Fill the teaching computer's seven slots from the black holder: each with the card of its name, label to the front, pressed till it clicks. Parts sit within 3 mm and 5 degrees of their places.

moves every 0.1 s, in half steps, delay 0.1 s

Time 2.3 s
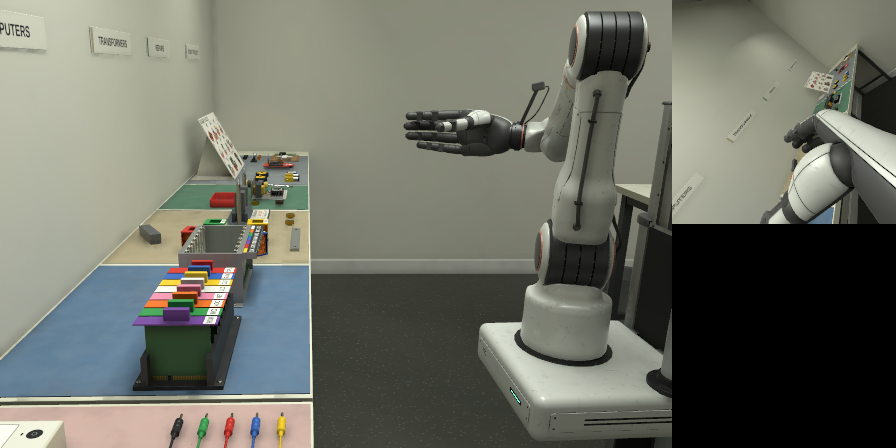C515 R554532593404499472472500596136t521485675i530648677m506649678r482650673l460647646e605492488

hold
Ri499500500m500498500
Ri497500500m500473498r500485502l500497502
Ri494500500m501437479r501441491l502469509
Ri493500499m502425446r502417458l509424494
Rm503448440r503433425l510416454
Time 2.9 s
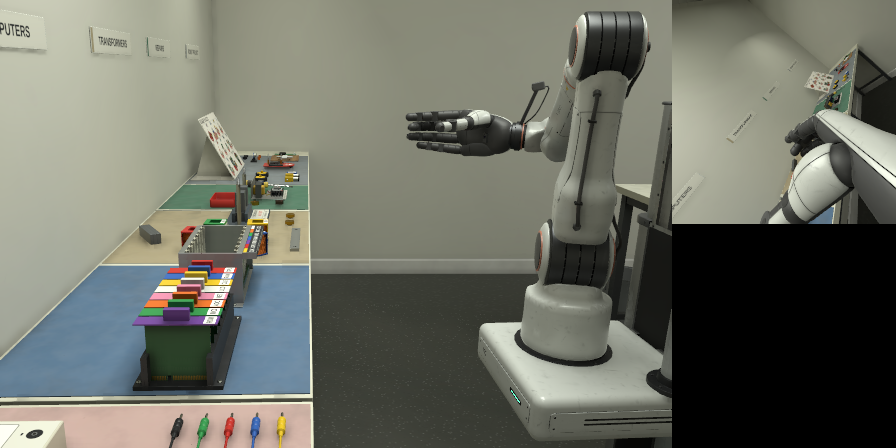C515 R554532593404499472472500596132t521485675i528648677m506629677r482638674l460644648e605492488

Rm502480460r502472437l506450436
Rr501496469l501488453
Rm500499491r501500493l500502480
Ri500501500r500500497l501501494
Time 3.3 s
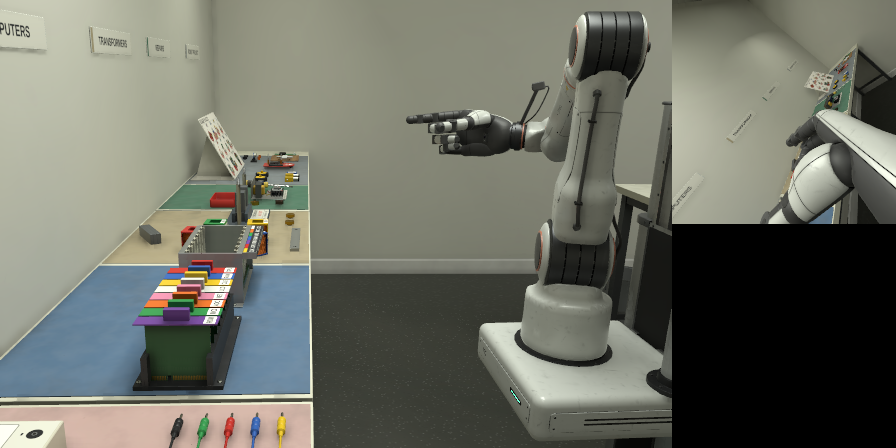C515 R554532593404499472472500596097t521484675i522643678m509562612r485557597l469554592e605492488

R495500498499498498500t500506501i500496500l501501496
R489500498499498496500t500511501i500490500
R475502496497494491500t500514501i500488500
R459502492494490485500t500513500i500489500
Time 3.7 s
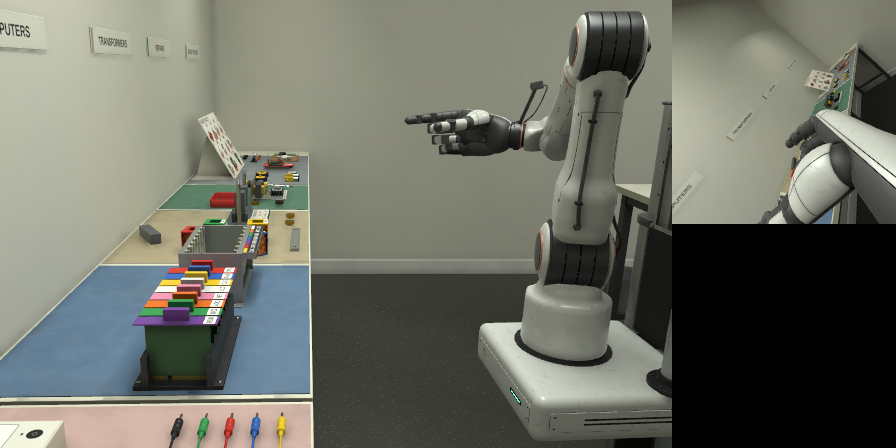C515 R553532593404500471471501596087t522491676i522637678m509562606r486557594l470556585e605492488

R445502491494490479500t500512500i500488500
R436502488494490472500t500512500i500489500
R432500485493490470500t500512500i500489500
R429498482495492470500t500511500i500488500
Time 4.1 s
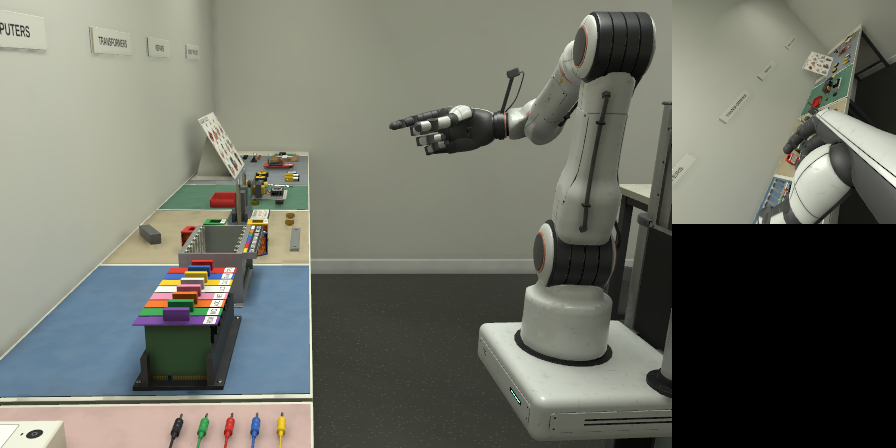C515 R541534591408513463464511593062t522508677i522621678m509561606r486557594l470556585e606492486

R425498477496494467500t500510500i500488500
R426498472496496467500t500510500i500488500
R424498467497496469500t500510500i500488500
R424502462500498470500t500510500i500488500
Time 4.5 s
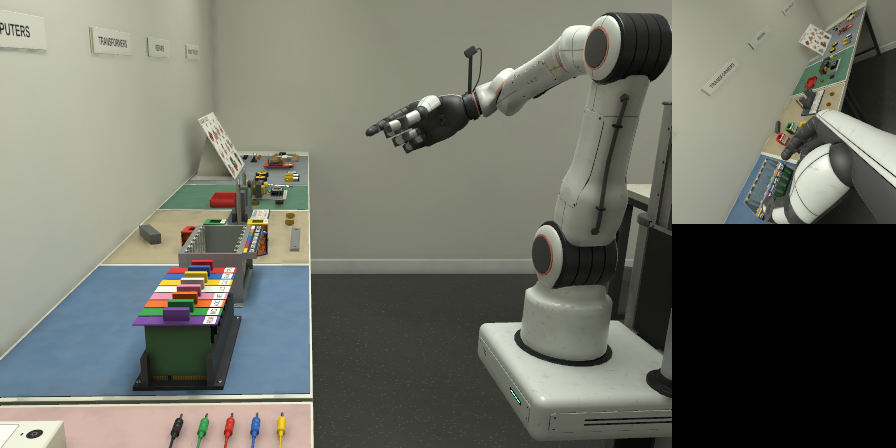C515 R525535586416532456462524589041t522522677i522606678m509561606r486557594l470556585e611493483

R422506457500500470500t500510500i500487500
R424508451500500470500t500510500i500487500
R427508448501502474500t499511500i500488500
R429508447504502477500t500511500i500493500
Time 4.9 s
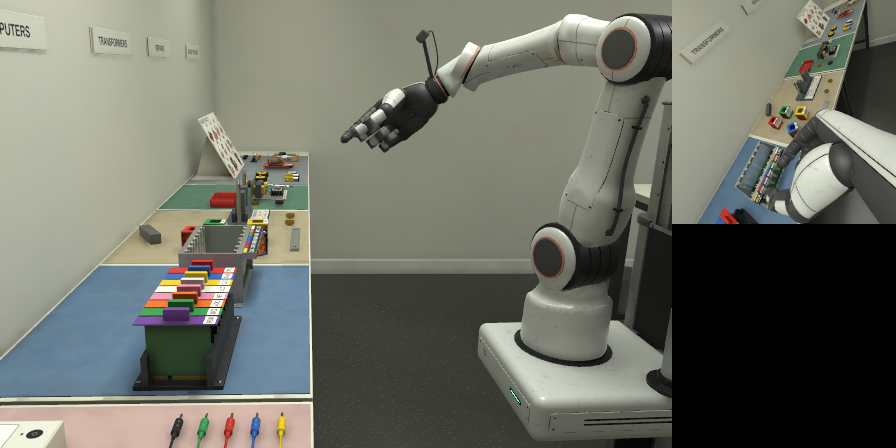C515 R509538576427549453466534588020t522534677i522590679m509561606r486557594l470556585e616493484

R432510444505502479500t500511500
R433512440506504481500t501503499i501494498m500500499
R436514438506504483500t501515495i503482494m500500496r500501497l500500497
R438514436507504485500t500504500i500501500m500501500r501500500l501500500
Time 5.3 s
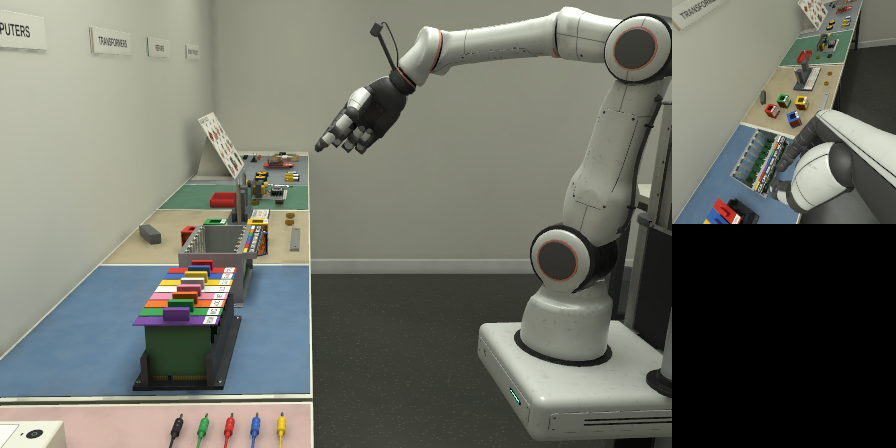C515 R494541564435563456474536590003t522547677i523582678m509561606r486557594l470556585e621493489

R440516437508504486500t500507499i500497499m500500499r500500499l501500499
R440520435507506489500t500506498i500496498m500500495r500500496l501501496
R439522433507506491500t499497501i499505501m500500501r500500501l500500501
R439524429510506492500i498509502
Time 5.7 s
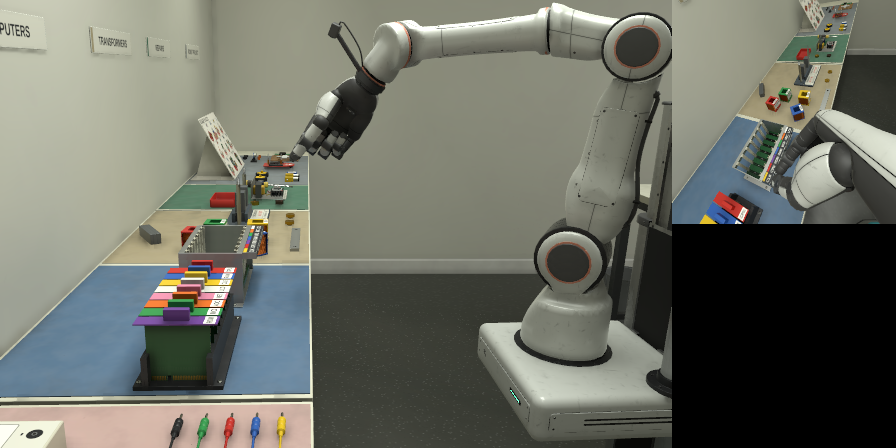C515 R480546551442572462481533592000t522555674i524574675m509562602r486557591l470556582e620492495

R441526428510508492500i499508502m500500503l500500503
R440530426511510494500m500500501l500500501
R439534429511508496500i500501501
R442536430511508496500
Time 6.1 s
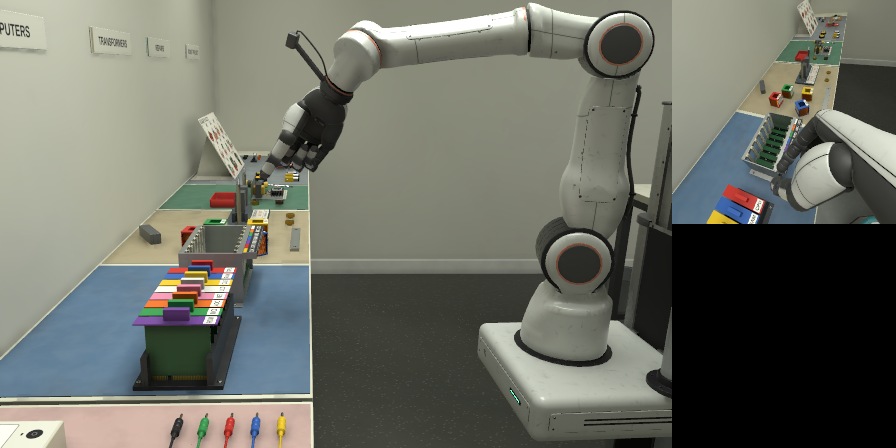C515 R466552535445579473489526596000t521550676i523582677m509562605r486557594l470556584e611491501

R444540431512510498500
R446544430513510500500
R448546430513510501500
R453546430513510501500
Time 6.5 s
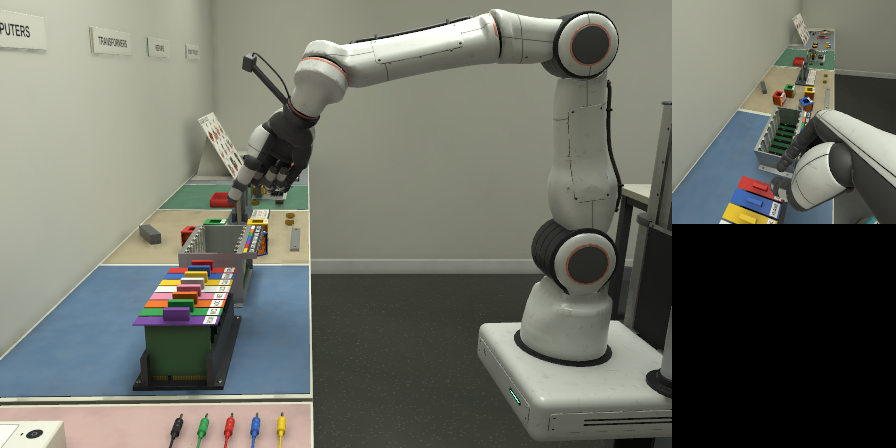C515 R453561520446583485497516599001t521550676i523582678m509562605r486557594l469556585e596491501

R458540434514510503500
R464536439513508506500
R473528450510506505500
R482522462508504505500
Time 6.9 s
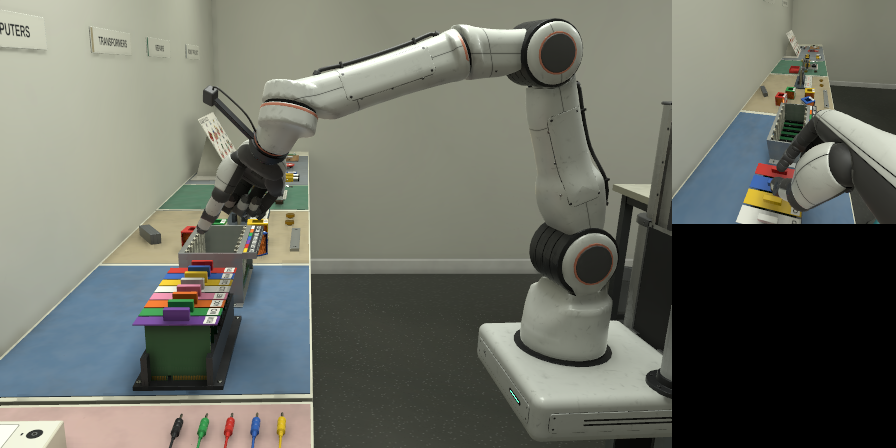C515 R443571506444583499505505600001t521550676i523582678m509562605r486557594l469556585e581495496

R488514473504502505500
R494508483501500504500
R499502492501500502500
R501500497
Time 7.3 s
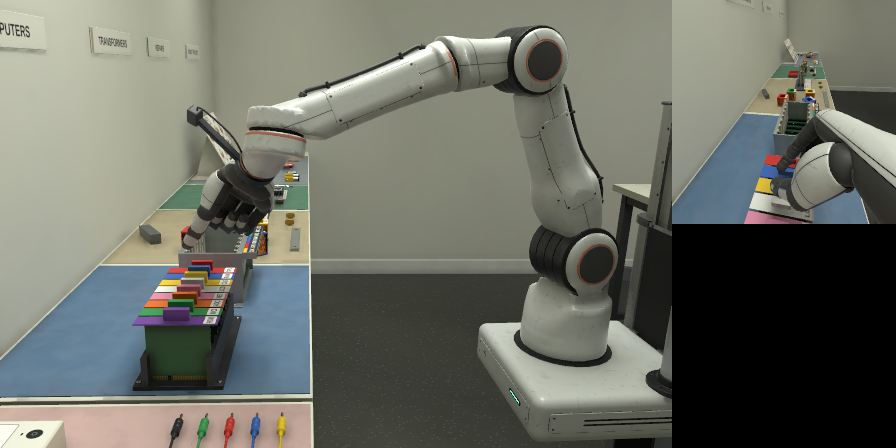C515 R440575500441581504507500600001t521550676i523582678m509562605r486557594l469556585e575497492

hold
hold
hold
hold
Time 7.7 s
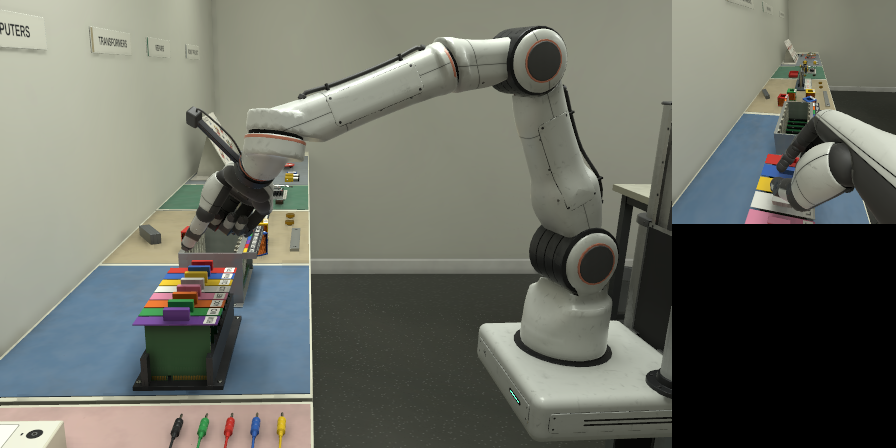C515 R439575499441581504507500600001t521550676i523582678m509562605r486557594l469556585e575498492

hold
R503496503
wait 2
R504500500
R504512494
R505528490
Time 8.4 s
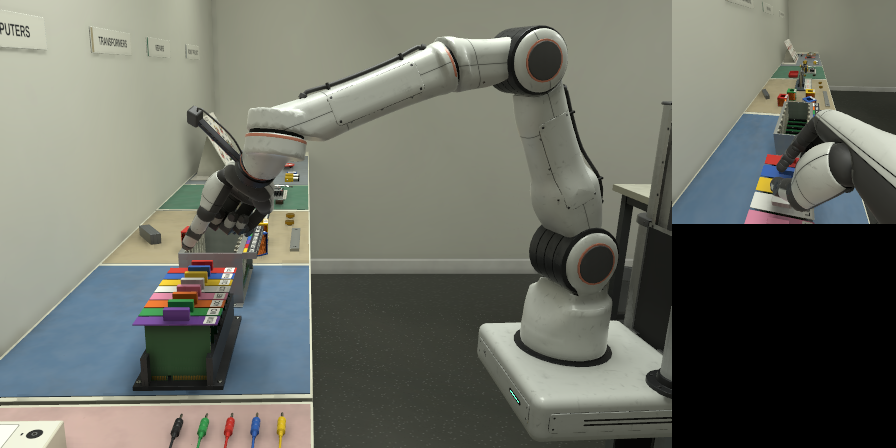C515 R440575499441581504507500600001t521550676i523582678m509562605r486557594l469556585e575497492

R503546486
R503554486
R504546492
R504532499
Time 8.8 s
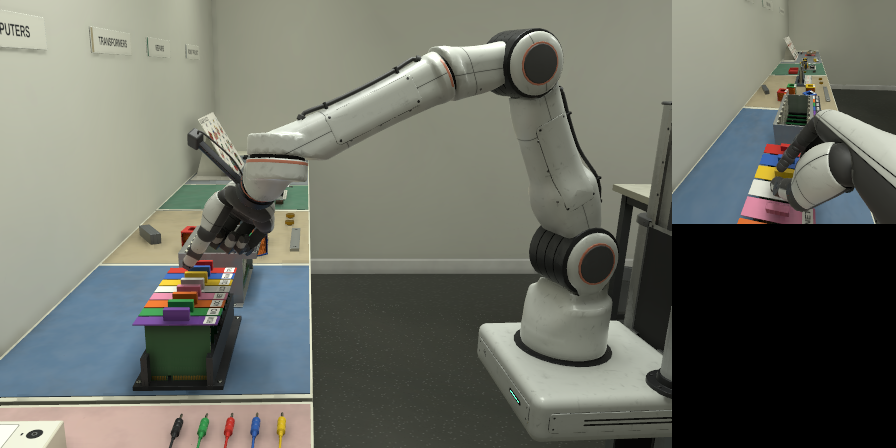C515 R440584496441581504507500600001t521550676i523582678m509562605r486557594l469556585e572499490

R504526500500500500500
R503522501
R503512501
R503502501
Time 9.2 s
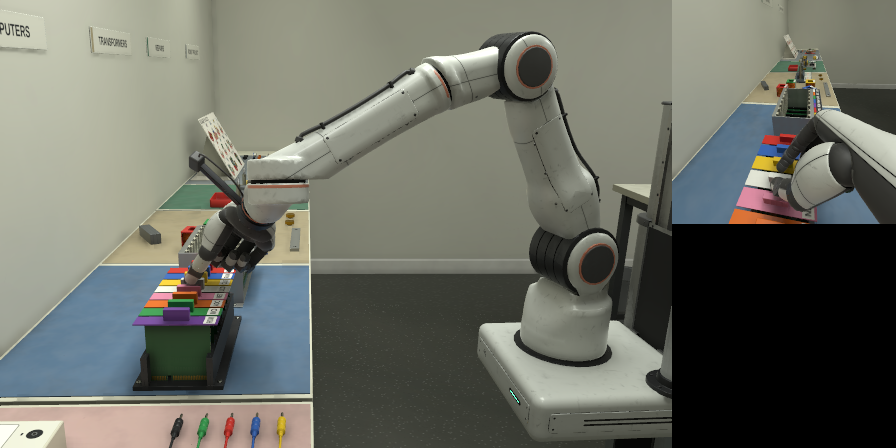C515 R440590496441581505508500600001t521550676i523582678m509562605r486557594l469556585e570500489

hold
hold
Rt500502500i500497500
Rt500504500i500495500
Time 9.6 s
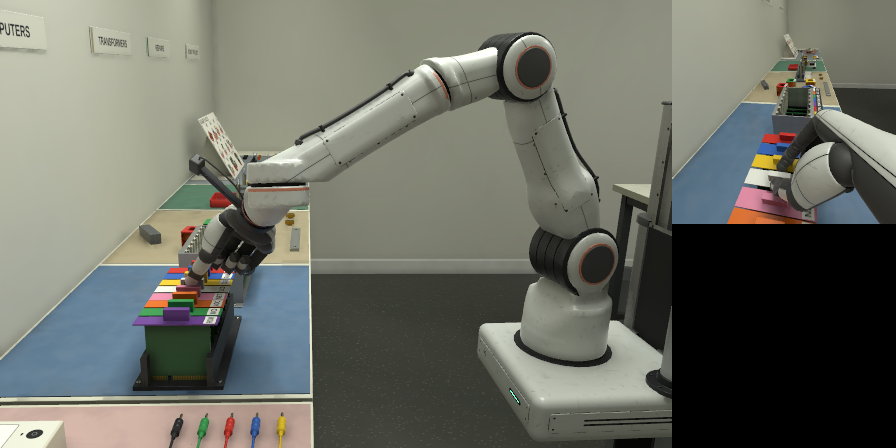C515 R440591496441581505507500600001t521550676i523582678m509562605r486557594l469556585e570500489

Rt500504500i500494500
Rt501502500i501497499
Rt501507498i501492497m500500497r500501498l501500498
Rt501513495i502487494m500499495r500500496l501501496
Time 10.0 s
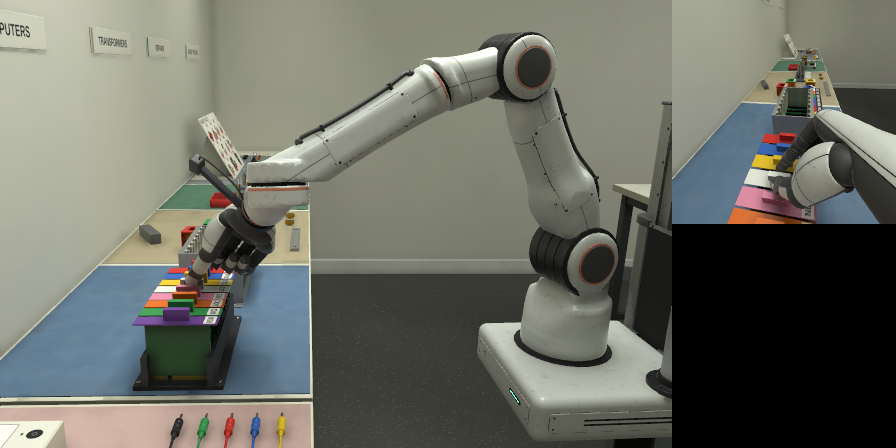C515 R440591496441581505507500600000t521551677i523579679m509562605r486557594l469556585e570500489

R501494502t501515495i502486495r500500496
R501478502t502515495i503485495m500500495r500500496l501501496
R503458501m500500495r500500496l501501497
R503430501m500500496r500500496l500501497
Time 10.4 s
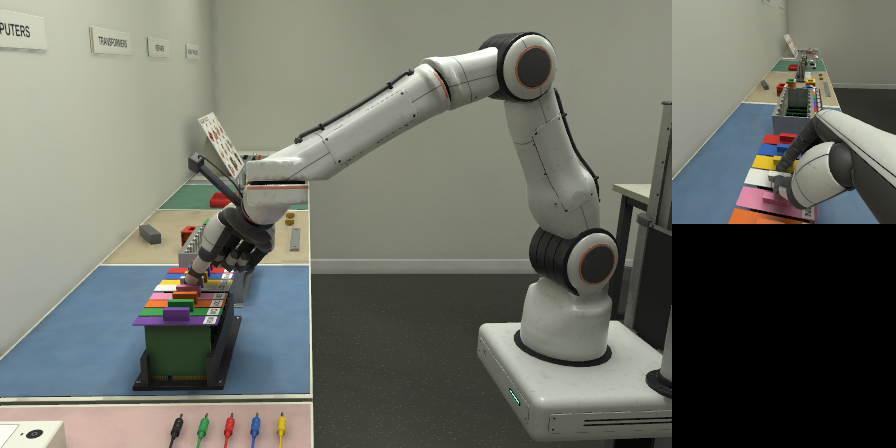C515 R440590496441581505507500600000t521553676i523578678m509561600r486557589l470557580e571500490

R503408501i502486495m500500496r499501496l500501497
R503396501m500500496r499501496l500501497
R501394504m500500496r500501496l500501497
R501402519m500501496r500501497l500501497
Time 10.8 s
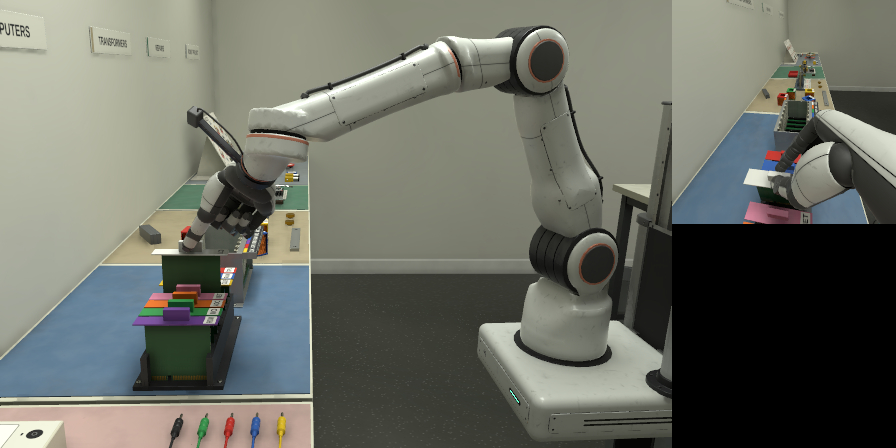C515 R440571496441581504507500600000t521552676i524578678m509562594r486558584l470558576e576497491

R500414540
R499442573m500502498r499502498
R500474596
R497490606
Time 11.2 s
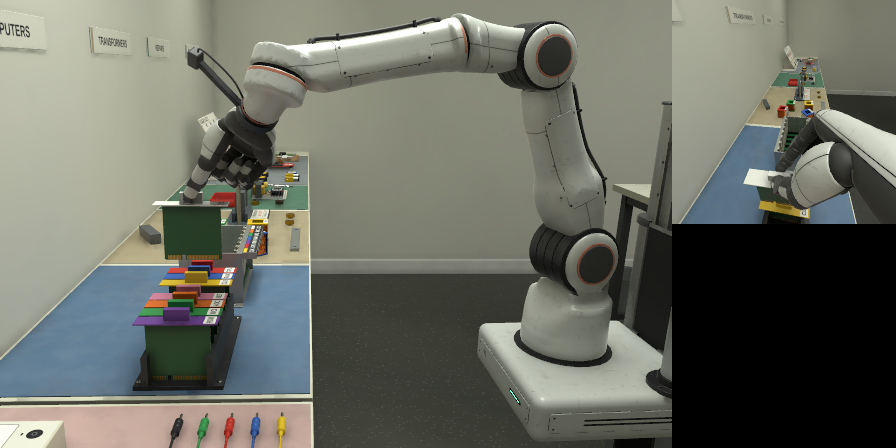C515 R440554505442581504507500600000t521552676i524578678m509563590r486559580l469559573e580495495

R497494606
R497498608
R497498608
R497498608
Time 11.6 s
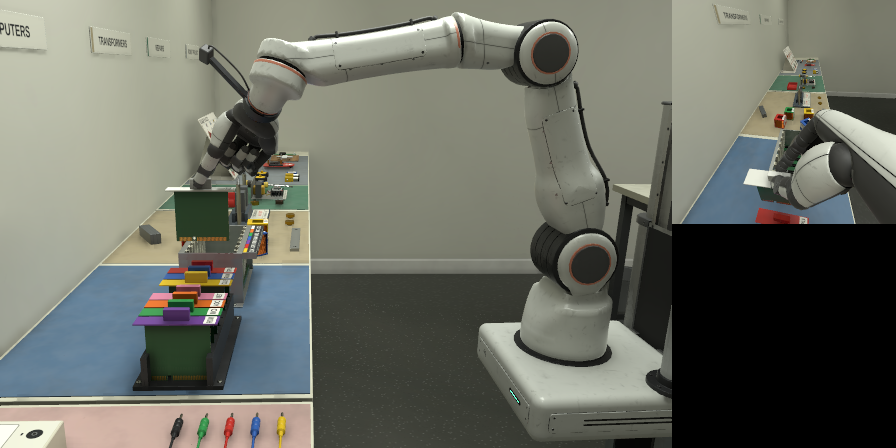C515 R439553525442581504507500600000t521552676i524578678m509564590r485560580l469559573e582494500

R498498610
R499498607
R499498605
R497498608503502501500
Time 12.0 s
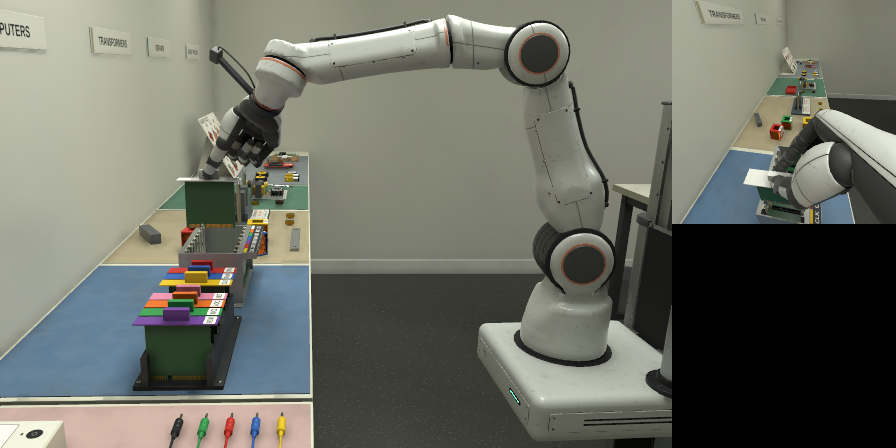C515 R439552552442581503507501600000t521552676i524578678m509564590r485560580l469559573e581495505

R497498608
R499500605
R499502605
R496512599
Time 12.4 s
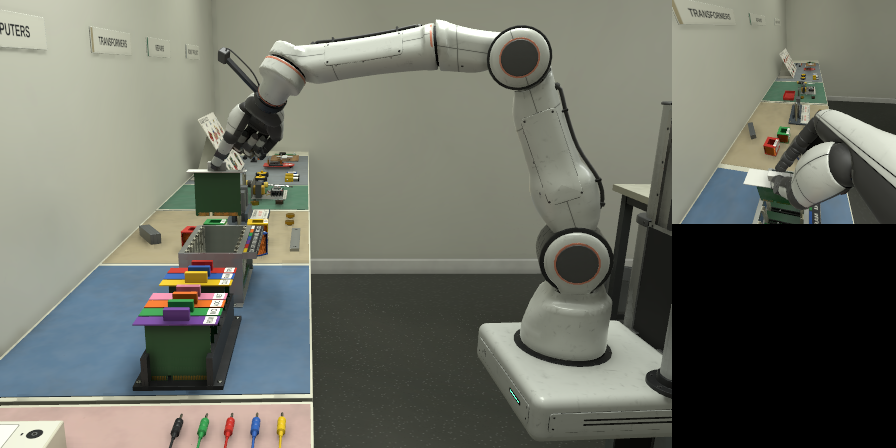C515 R438552575442581504507501600000t521552676i524578678m509564590r485560580l469559573e577496511

R498522586
R499532556
R500532528
R500520506
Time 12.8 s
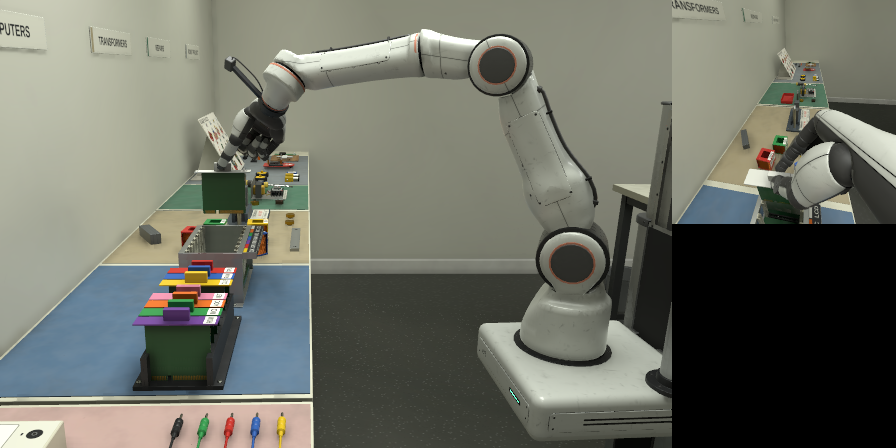C515 R437556593442581504507501600000t521552676i524578678m509564590r485560580l469559573e572499517

R502506499
R503498497503500501500
hold
hold
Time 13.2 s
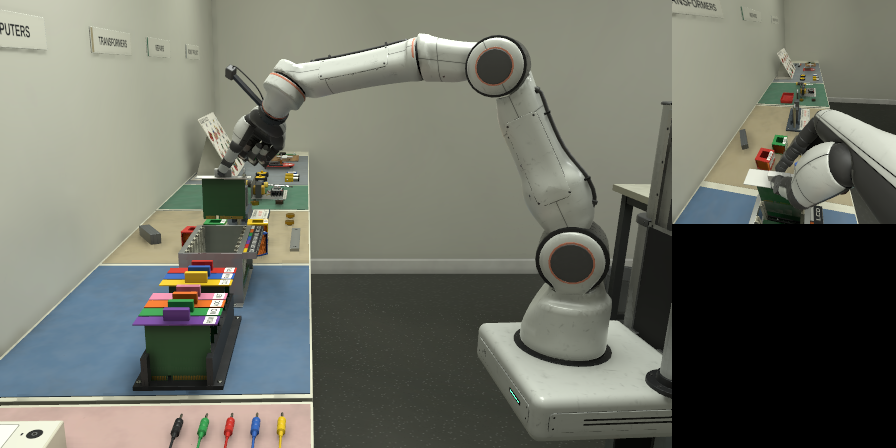C515 R437560595441581505507500600000t521552676i524578678m509564590r485560580l469559573e572500517

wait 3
R501496497
hold
hold
R504498499
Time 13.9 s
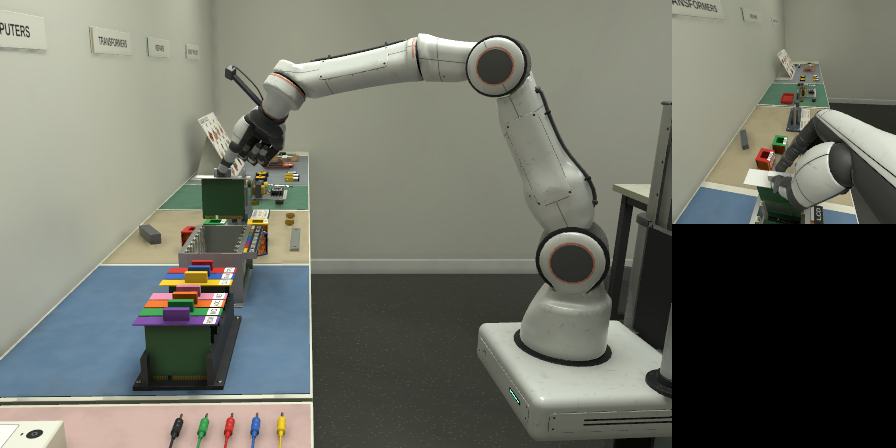C515 R437560594441581505507499600000t521552676i524578678m509564590r485560580l469559573e572500517

hold
R502502499
R498508501499502498500
R496514501
R498514501499502498500
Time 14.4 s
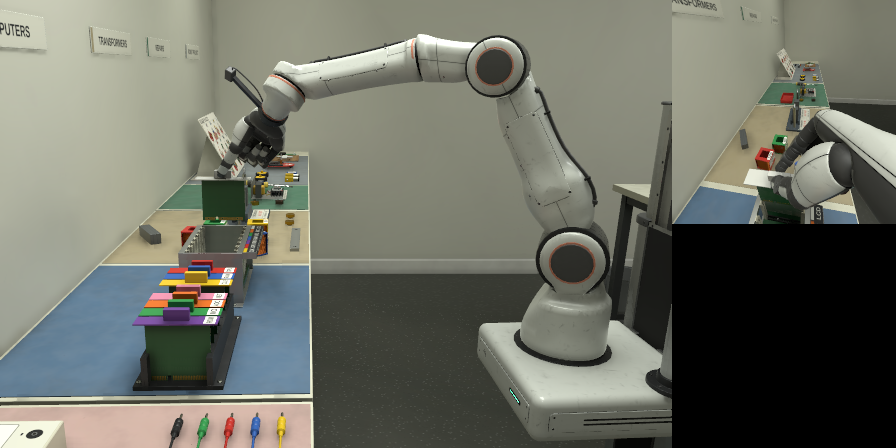C515 R437561594442581505508500600000t521552676i524578678m509564590r485560580l469559573e571500517

R502514499
R502514499
R502514499
R502512499
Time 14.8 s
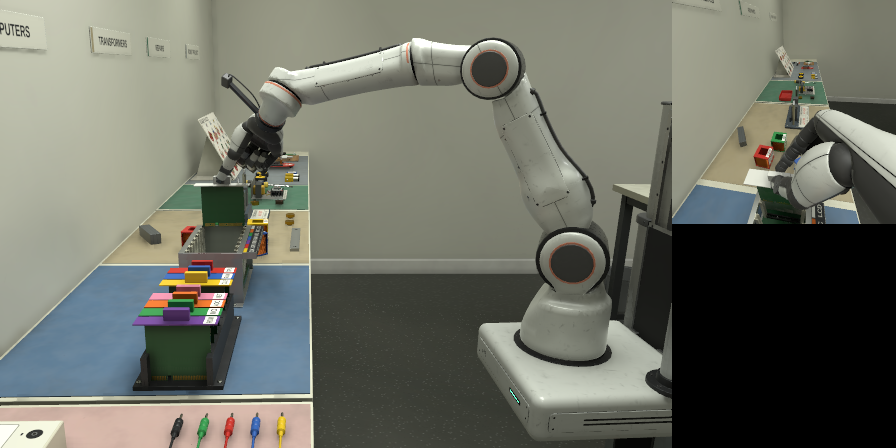C515 R436565595442582505509500600000t521552676i524578678m509564590r485560580l469559573e570501518

R504508499t503516495m500500499r500502499l500500499
R504502499
hold
hold
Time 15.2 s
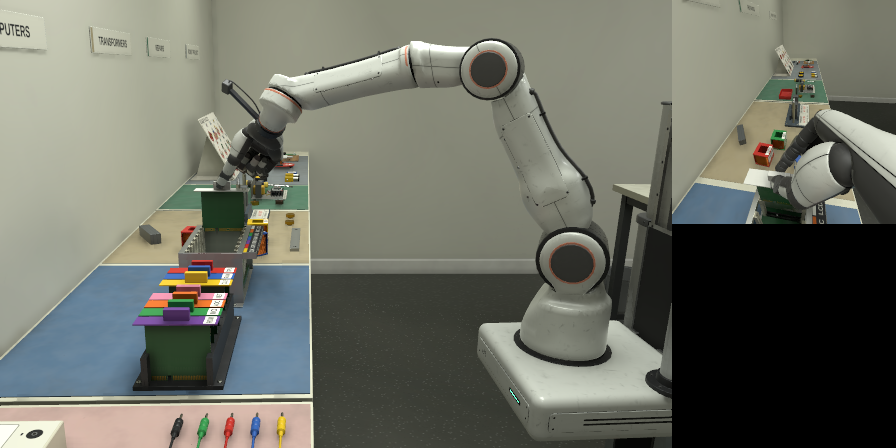C515 R436567594442582505509500600000t522552676i524578678m509564589r486561579l469559572e569501518

hold
R502512499
R502528499
R502546499
R502554499
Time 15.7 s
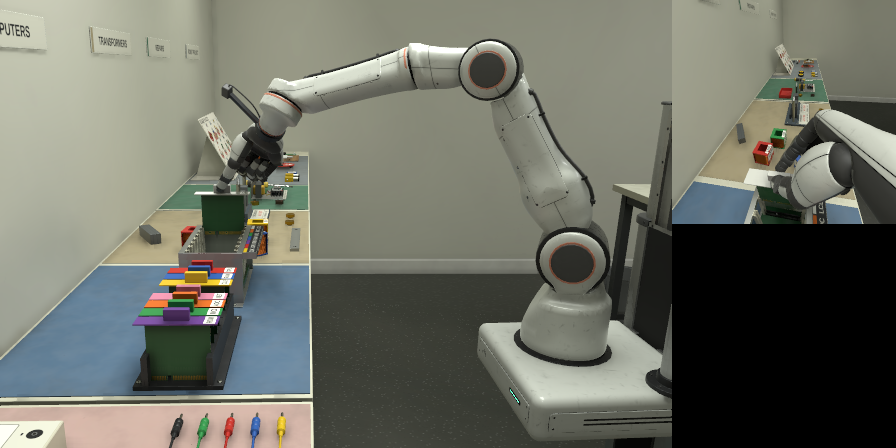C515 R436570594443582505509500600000t522552676i524578678m509564589r486562579l468559572e569501518

R504560499
R504558499
R502546499
R502536499500498500500
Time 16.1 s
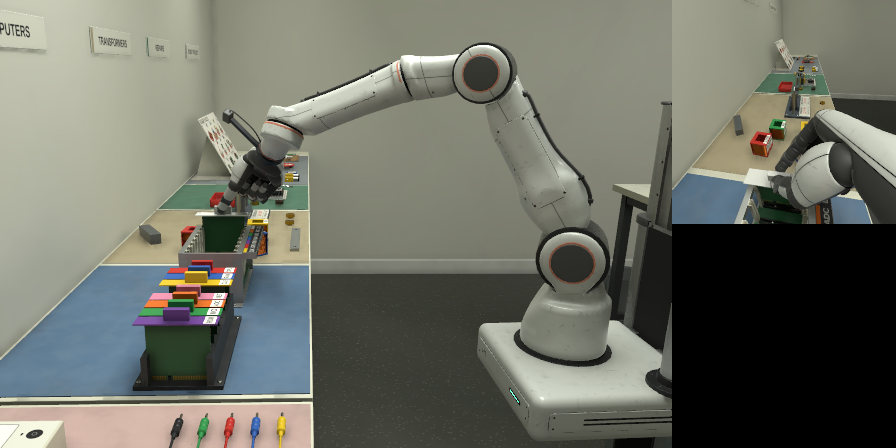C515 R436584594442582505509500600000t522552676i524578678m509564589r486562579l468559572e566503519

R504528499
R504524499
R502522499
R502530499
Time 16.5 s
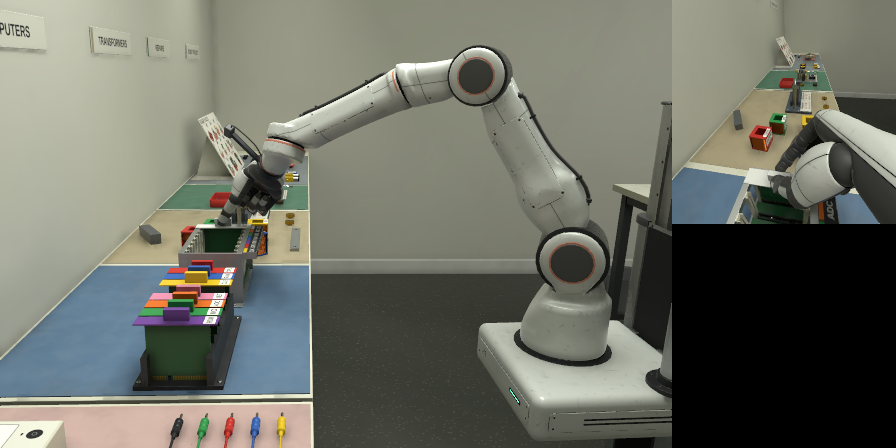C515 R436590594442581505508500600000t522553676i524578678m509564589r486562579l468559572e565504520

R502540499
R502548499t500514496i502485495
R500544500
R499540498
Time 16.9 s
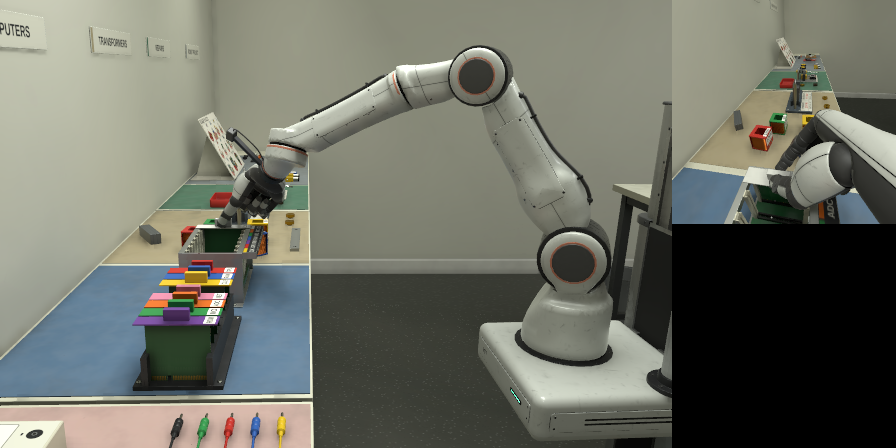C515 R437591594441580505508499600000t524552676i524577678m509564589r486562579l468559572e565504520

R499526498
R499510498
R499500498
R499494498
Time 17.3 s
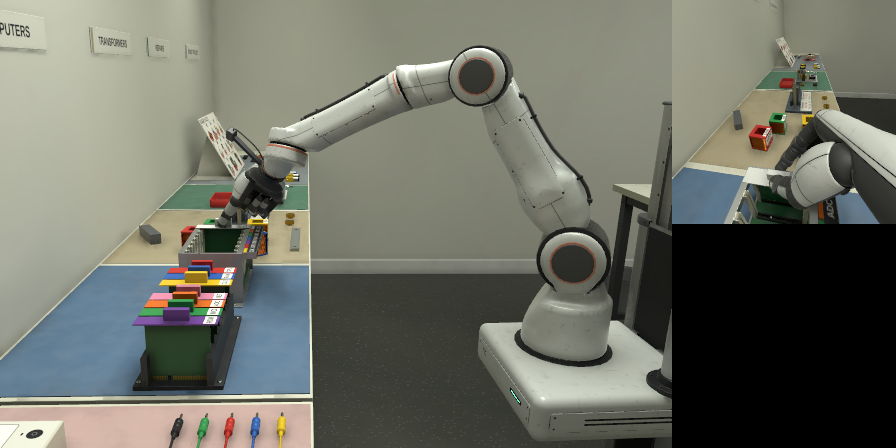C515 R437591594441581505508500600000t524552677i524577678m509564589r486562579l468559572e565504520

R499494498
R500494500
hold
hold
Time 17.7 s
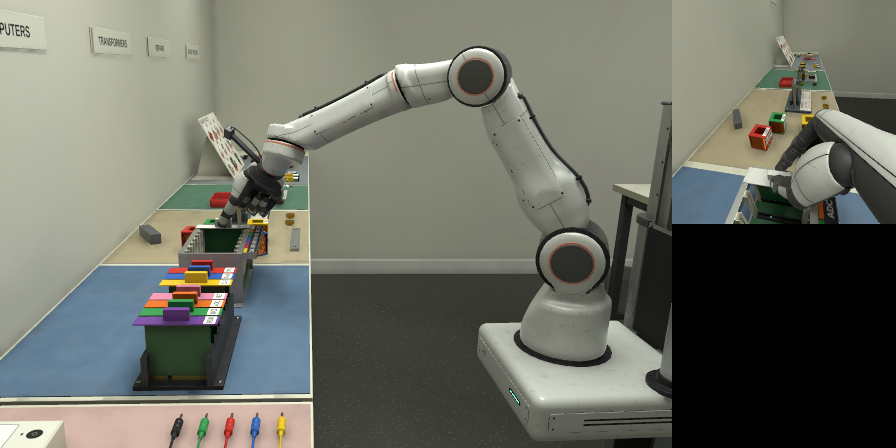C515 R437591594442582505508500600000t522552677i524578678m509564589r486562579l468559572e565504520

R502498499t501508498i501492498
R502500499t501500500i500501500
Rt500499500
R502498499t500499500i500502500
R502492499t500498500i500502500
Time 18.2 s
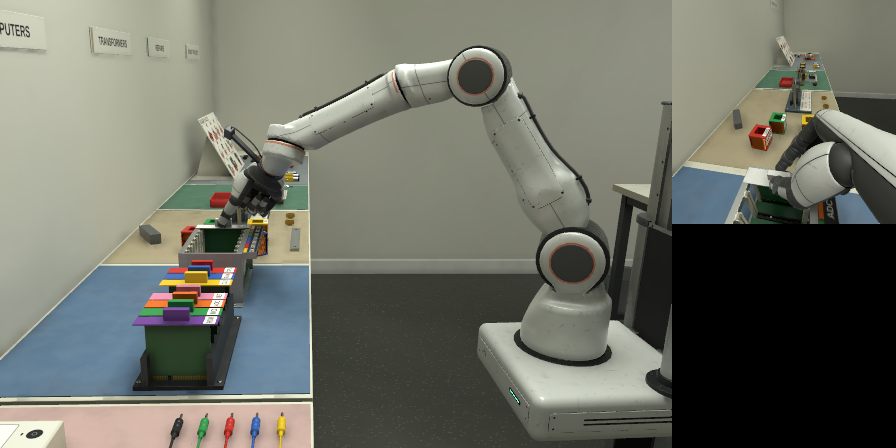C515 R437591594442582505508500600000t522550677i524579679m509564589r486562579l468559572e565504520

R501482497
R502462495
R503448484t500501500i499502500m500498506r500498505l501498504
R505452451t499502500m500499506
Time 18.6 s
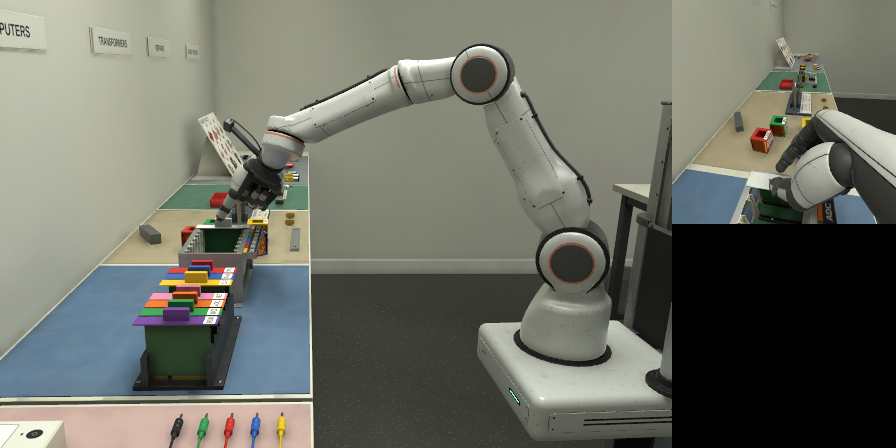C515 R437585594442581505508500600002t522549677i524581679m509564589r486561579l468559572e566503519

R507468416m500499511r500497509l501497508
R507484399m500500506r500499506l500499505
R508494395m500501505r500501505l501499503
R507500393m500500503r500500503l501500502
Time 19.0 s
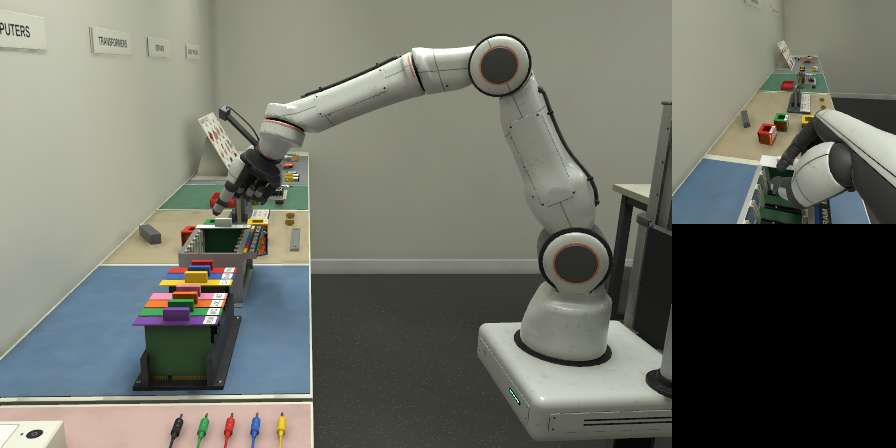C515 R437579576442581505508500600001t521550677i523583679m509562600r486558589l469556580e571499513

R507502393m500500503r500500503l501500502
R507502393m500500503l500500502
R508500397498498501500m500500503r500499502l500500502
R508502397l501500502
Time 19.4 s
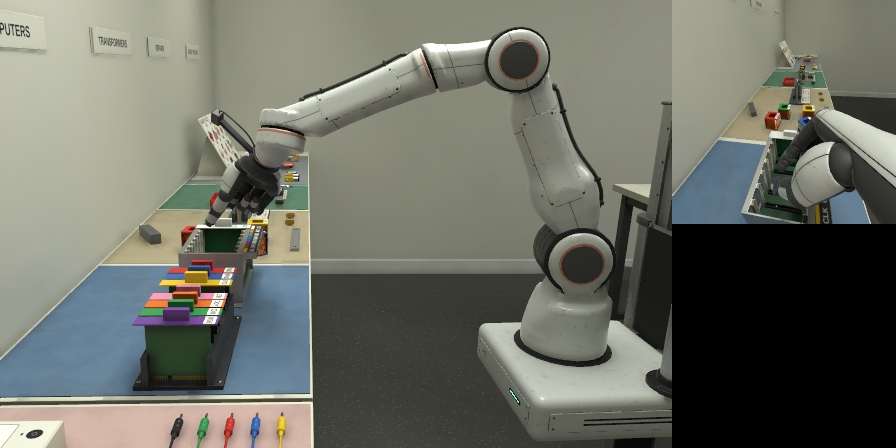C515 R438579552442581506508499600001t521550677i523583679m509563604r486559592l469556583e575497506

R508502395m500499501r500499501
R507502393r500499501
R507500393
R507500393
